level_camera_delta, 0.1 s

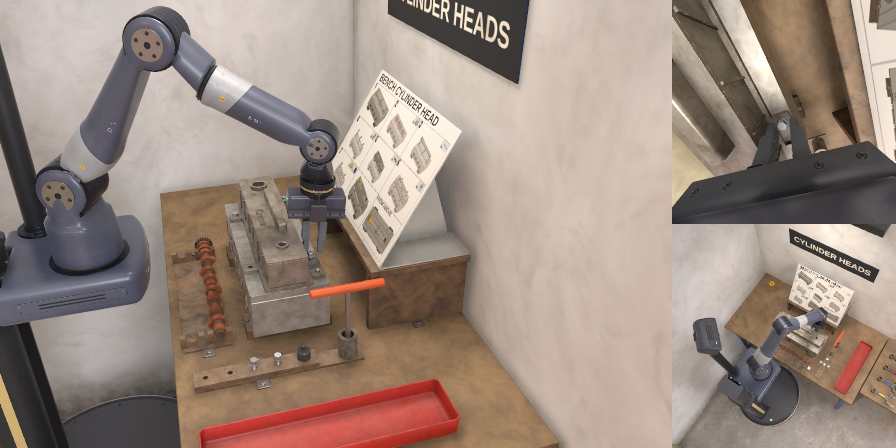R -56 656 1073, -9 100 -2, 98 9 15, 18. Base. Camera 793, -1 49 87, 100 1 0

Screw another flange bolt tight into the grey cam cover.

R499502499505444501500
